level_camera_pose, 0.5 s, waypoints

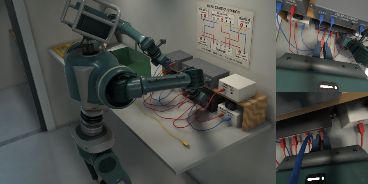R 300 885 1472, 49 82 29, 50 0 -87, 11. L 109 690 1571, 50 82 29, 50 0 -86, 11. Base. Camera 933, -4 46 88, 100 9 0
R575721618549582529550500413011 L527673643550582529550500414011 B500500500

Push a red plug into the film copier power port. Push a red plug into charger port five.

R575721618549582528550500413024 L527672643550582529550500414000
